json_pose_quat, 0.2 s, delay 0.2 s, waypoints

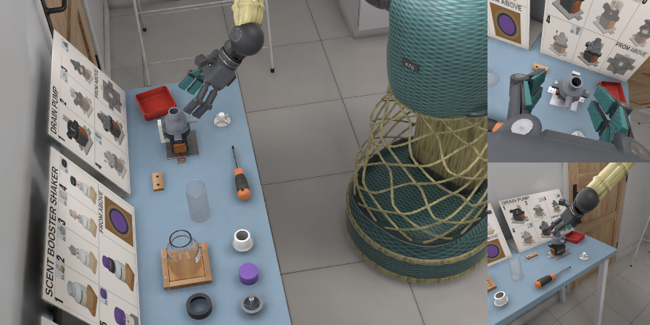R 781 -273 178, 59 -37 -72, -53 -85 0, 85. Camera 1584 916 1433, -43 -53 -73, -73 68 -6
{"arm": {"position": [0.781, -0.273, 0.178], "rotation": [0.103, 0.891, -0.253, 0.363], "gripper": 0.085}}

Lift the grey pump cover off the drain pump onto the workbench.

{"arm": {"position": [0.777, -0.299, 0.180], "rotation": [0.072, 0.906, -0.184, 0.374], "gripper": 0.086}}
